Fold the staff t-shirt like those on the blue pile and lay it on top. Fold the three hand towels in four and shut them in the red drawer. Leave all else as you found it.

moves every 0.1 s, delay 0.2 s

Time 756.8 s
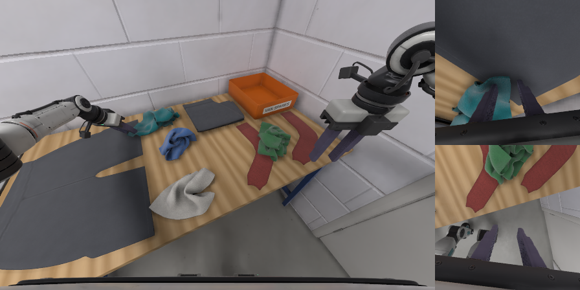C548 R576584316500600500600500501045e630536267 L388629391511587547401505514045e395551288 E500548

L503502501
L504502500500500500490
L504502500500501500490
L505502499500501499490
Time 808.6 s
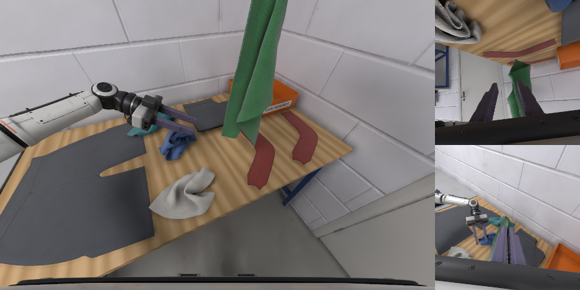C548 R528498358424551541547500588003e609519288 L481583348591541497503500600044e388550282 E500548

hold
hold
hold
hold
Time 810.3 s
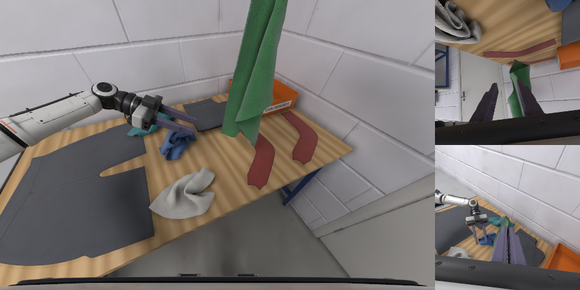C548 R528498358424551541547500588003e609519288 L481583348591541497503500600044e388550282 E500548

L512502508500502497500e514511509
L515501509500503496500e519513512
L519502509499503495500e522514512
L521502509499503494500e525515513
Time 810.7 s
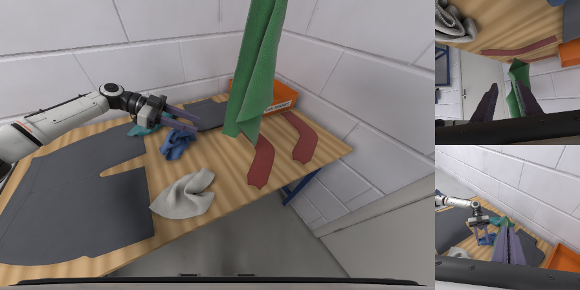C548 R528499358424551541547500588003e609519288 L486583351593537494506500600044e394554286 E500548

L522503507500503494500e526518511
L522503506500503494500e526517509
L522503504500503495500e525512509
L522504502500502496500e520507507
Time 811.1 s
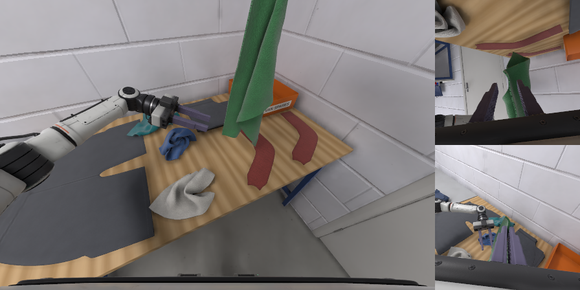C548 R528499358424551541548500588003e609519288 L494584354595529489511500599044e402560290 E500548

L522504500e514505505
L521505499
L519504498
L517504496
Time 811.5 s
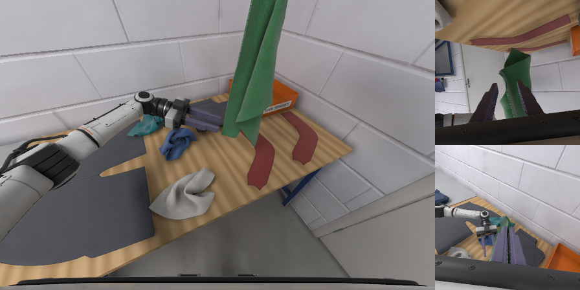C548 R528499358424551541547500588003e609519288 L504586355596524487514500599044e412564293 E500548

L512504497
L508503497
L505501499
hold
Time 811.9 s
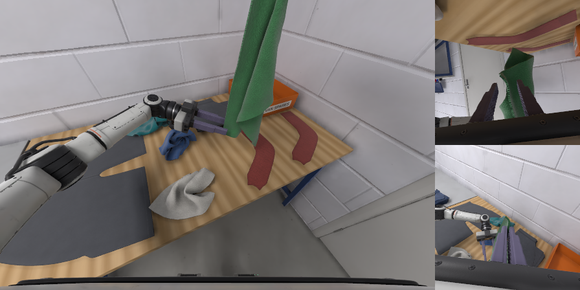C548 R528499358424551541547500588003e609519288 L511588353596524487513500599044e415566294 E500548

hold
hold
hold
hold
hold
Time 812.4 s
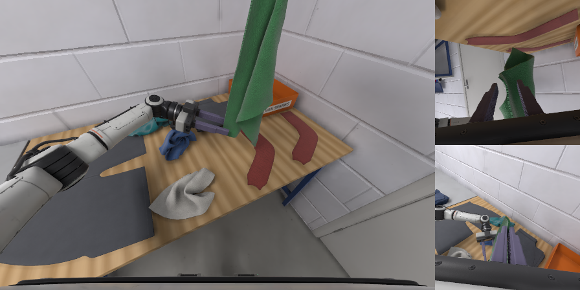C548 R528499358424551541547500588003e609519288 L511588353596524487513500599044e415566294 E500548

L500500500500500500460
L500500500500500500460
L500500499500500500460
hold
L499500500499500500477
hold
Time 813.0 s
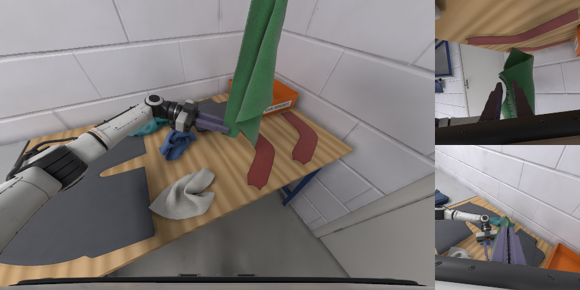C548 R528499358424551541547500588003e609519288 L511588353596524487513500599012e415566294 E500548

hold
hold
hold
hold
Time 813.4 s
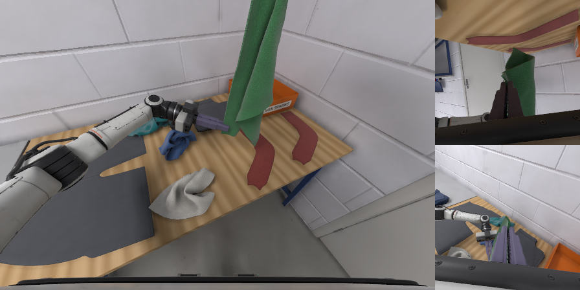C548 R528499358424551541547500588003e609519288 L511588353596524487513500599003e415566294 E500548

hold
hold
hold
hold
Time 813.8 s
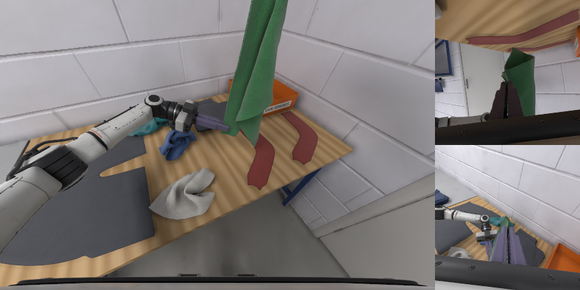C548 R528499358424551541547500588003e609519288 L511588353596524487513500599003e415566294 E500548

R500500500500501500500 L496496500501500502500
R500500500500502501500 L491492500502499504500
R500500501501504501500 L486488500503498507500
R499501501501505500500 L482485501503497508500
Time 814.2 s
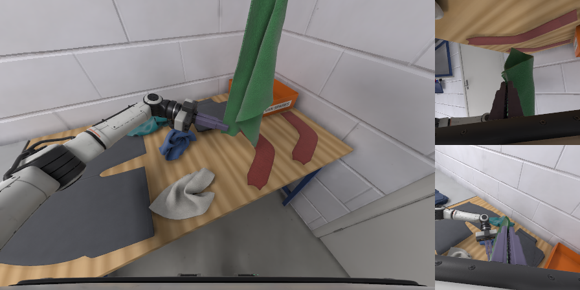C548 R528499358425550542549500587003e609519288 L510587353596526488513500599003e414565294 E500548

R499502502501506500500 L478481501504497510500e475476495
R499503502501508501500 L476480501505496511500e475473495
R499504502501508501500 L475480501505496512500e478472495
R499504502501508501500 L475480501504496512500e481473494
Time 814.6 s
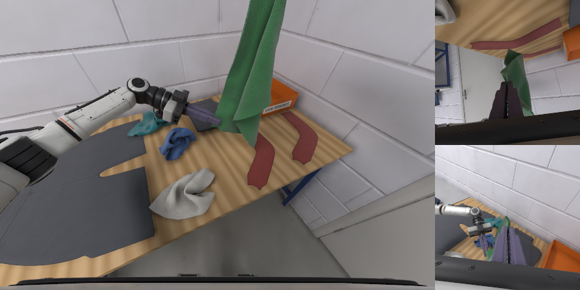C548 R528499359428549549556499583003e611520287 L501580353592540494508495600003e405558292 E500548

R498506503501508501500 L474480502504497511500e484474494
R498507503501508501500 L474480502505497511500
R499507502501508500500 L475480501505496512500
R499507502501508500500 L475480501505496512500
